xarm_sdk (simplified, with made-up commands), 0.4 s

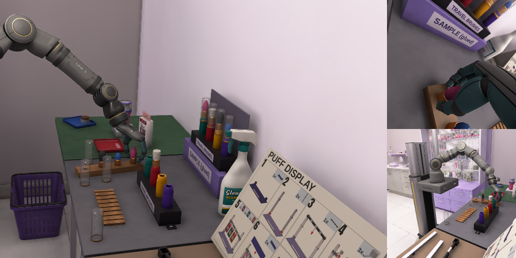R 593 46 41, 0 0 -100, 72 -69 0, 29, tips 13 18 105, 18 60 105, 4 61 105. Base. Camera 254 -1316 623, 35 88 -32, 94 -34 9
arm.set_servo_cartesian([593.4, 45.5, 41.4, 179.9, -0.1, 46.2])
arm.set_gripper_position(310)
arm.move_thumb(12.9, 18.2, 104.8)
arm.move_index(17.8, 59.8, 105.0)
arm.move_middle(3.6, 60.6, 105.4)
base.move(0.0, 0.0, 0.0)

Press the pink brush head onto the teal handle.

arm.set_servo_cartesian([593.3, 46.1, 36.8, 179.9, -0.1, 46.3])
arm.set_gripper_position(284)
arm.move_thumb(13.0, 21.5, 104.8)
arm.move_index(17.8, 57.9, 105.5)
arm.move_middle(3.6, 58.1, 105.4)
base.move(0.0, -0.1, 0.0)
